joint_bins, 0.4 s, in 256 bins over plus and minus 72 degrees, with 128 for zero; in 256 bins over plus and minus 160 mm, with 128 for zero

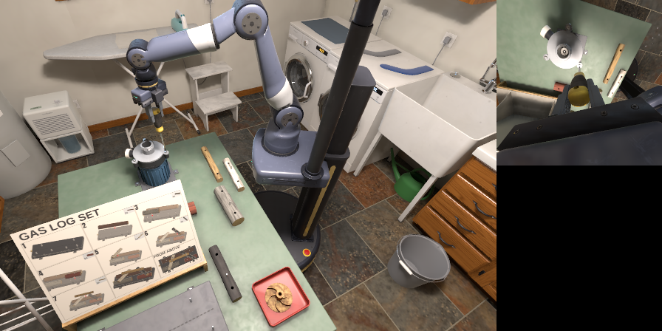R joints -11 30 72 0 78 -139, 534 91 1132, 0 1 -100, -51 -86 -1, 31. Torso joints 572. Base. Camera 197 848 1724, 0 -68 -74, -100 -4 5

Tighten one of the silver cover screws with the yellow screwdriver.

128 128 129 127 127 194 50 128 128 128 128
